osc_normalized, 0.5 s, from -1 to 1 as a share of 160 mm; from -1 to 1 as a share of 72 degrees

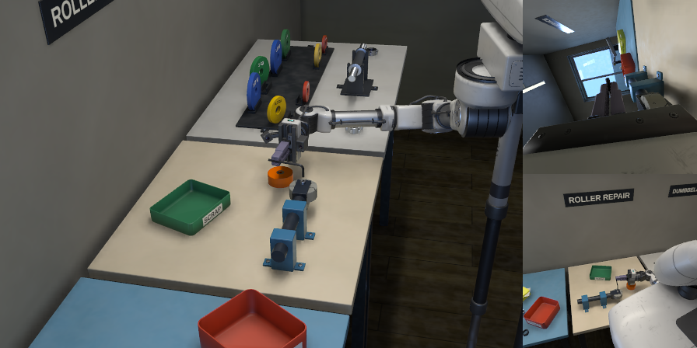R 702 -108 140, 36 93 -1, 0 -1 -100, 5. Base. Camera 674 1361 984, 4 -86 -52, -100 -2 -5

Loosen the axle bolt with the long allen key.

[0.008, 0.005, -0.073, 0.009, 0.004, 0.000, 1.00, 0.000, 0.000, 0.000]
